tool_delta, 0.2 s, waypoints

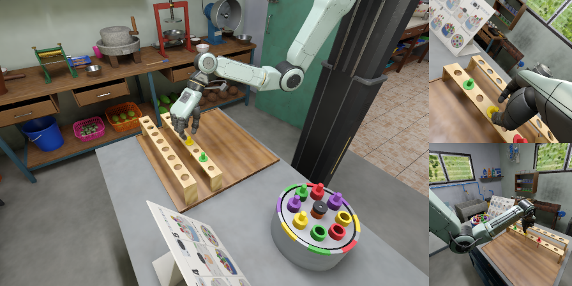R -100 510 651, 1 100 0, -67 1 -74, 14, tips 20 34 149, 21 80 150, 8 53 89, -13 48 80. Camera 648, 0 65 76, 100 0 0

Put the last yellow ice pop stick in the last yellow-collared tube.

R501500512500500500494t500504500i500497500m500500500r500500500
